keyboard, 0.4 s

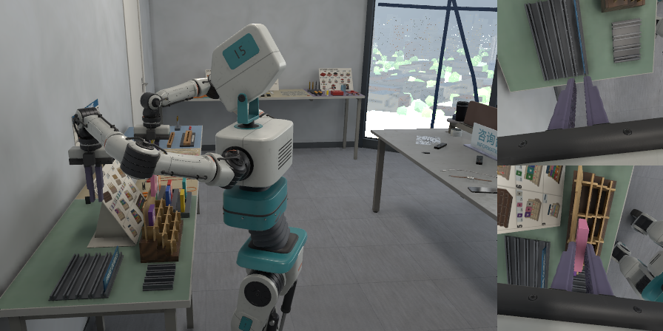R -369 545 1661, -3 100 0, 100 3 8, 15. L -487 541 1347, -1 100 1, 100 1 8, 14. Base. Camera 864, 0 31 95, 100 0 0

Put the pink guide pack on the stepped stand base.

R> f55 s6 x15
